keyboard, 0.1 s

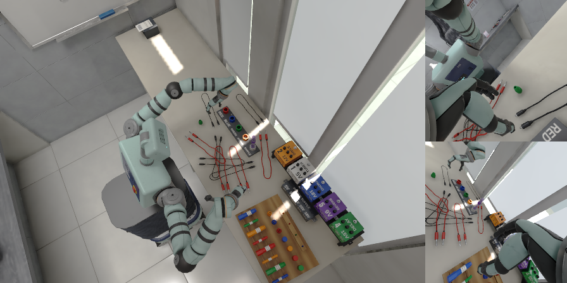R 4 1182 287, 0 100 0, 64 0 77, 58, tips 13 4 104, 18 74 105, 3 75 105. L -102 1357 849, 0 100 0, 87 0 49, 58, tips 13 -4 104, 18 -74 105, 4 -75 105. Base. Camera 1509, -8 90 42, 100 8 0

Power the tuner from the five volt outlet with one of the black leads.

R> d4 f15 w17 q5 x23 thumb 0 5 0 index 0 -4 0 middle 0 -3 0 L> d5 f21 s6 e3 x23 thumb 0 -5 0 index 0 4 0 middle 0 3 0
